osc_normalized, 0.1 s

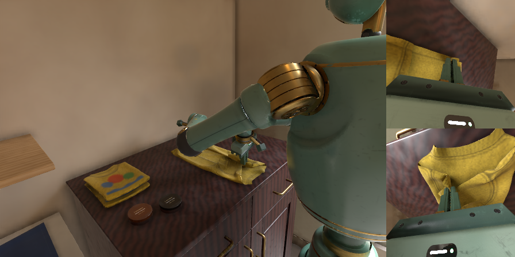R 353 144 34, 25 -17 -95, -38 89 -26, 4. L 663 247 28, 69 -13 -71, 35 -80 49, 3. Base. Camera -337 598 487, 89 -31 -35, -35 -93 -6

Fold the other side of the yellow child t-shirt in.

[0.000, 0.000, 0.000, 0.000, 0.000, 0.000, 0.91, -0.001, 0.002, -0.006, 0.000, 0.000, 0.000, 0.90, 0.000, 0.000, 0.000]
